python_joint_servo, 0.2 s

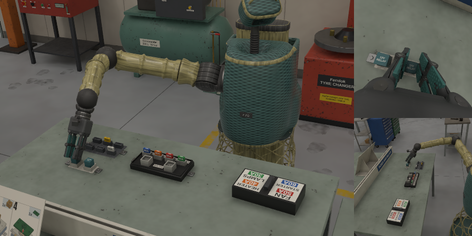R joints 138 74 46 103 82 59 35, 793 -569 59, 60 -6 -80, -10 -100 0, 27. Torso joints 427. Base. Camera 2070 420 1049, -81 -34 -48, -35 93 -5
arm.servo_j([2.415, 1.297, 0.802, 1.793, 1.427, 1.022, 0.612])
arm.gripper.move(0.027)
torso.move(0.427)
base.move(0.000, 0.000, 0.000)

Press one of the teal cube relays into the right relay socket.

arm.servo_j([2.427, 1.292, 0.807, 1.789, 1.439, 1.037, 0.607])
arm.gripper.move(0.000)
